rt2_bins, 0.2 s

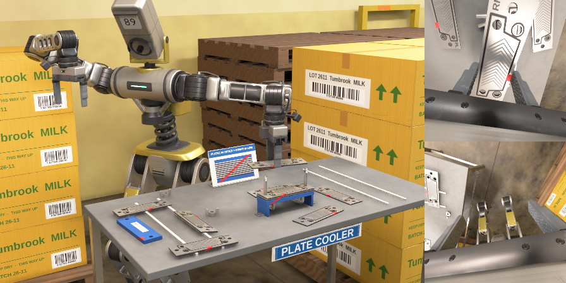R 398 -69 327, 0 0 -100, 0 -100 0, 110. L 208 601 160, 0 0 -100, 71 71 0, 57. Base. Camera 1738 1299 658, -83 -50 -25, -51 86 -2

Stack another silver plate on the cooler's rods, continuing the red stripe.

0 128 128 128 128 128 128 0 127 144 125 127 128 165 165 128 128 128
